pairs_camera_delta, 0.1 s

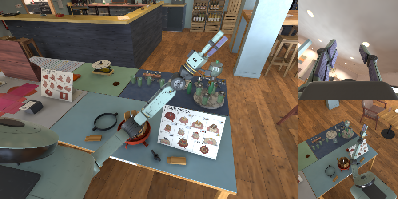R 280 -247 622, 59 -65 -47, -50 16 -85, 56. Base. Camera 952, -4 -79 -62

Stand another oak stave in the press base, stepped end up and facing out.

position x=+25 y=+83 z=-9 rotation rx=+13.5 ry=-10.0 rz=+11.9 | base forward=+0 left=+0 turn_left=+0.0
